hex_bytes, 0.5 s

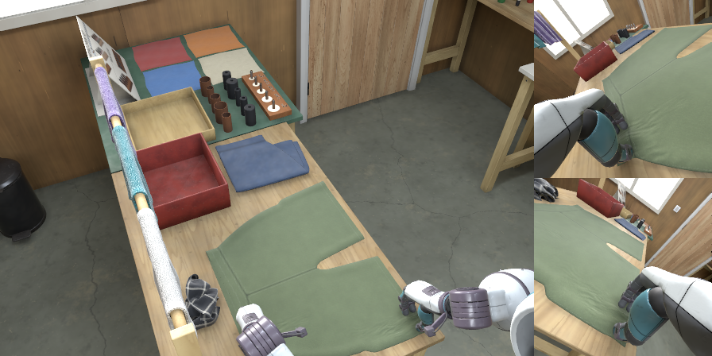R 351 1199 651, -1 100 0, -38 -1 93, 32, tips 21 30 153, 30 83 155, 6 83 154. L -78 1198 596, 0 100 0, 39 0 -92, 32, tips 21 -31 154, 30 -84 155, 6 -84 154. Base. Camera 1221, -3 71 71, 100 4 0

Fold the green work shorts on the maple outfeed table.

7F882C7FE800800800E477FF8657FD8017997FB80179C8008027D0803800800800E4C8047AB7F88018727F7801862801800800800
